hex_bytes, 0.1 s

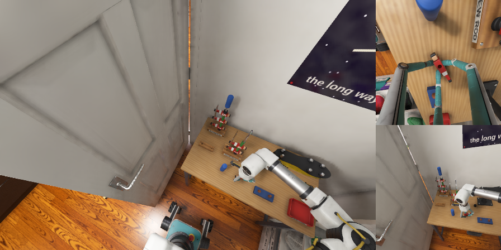R 325 966 195, 13 99 2, 89 -13 44, 22, tips 0 -18 200, 15 8 200, -15 8 199. Base. Camera 985, 0 86 51, 100 1 0

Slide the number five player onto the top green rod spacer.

82481C74A7FC806892F4B800800800800800800800800800800800800
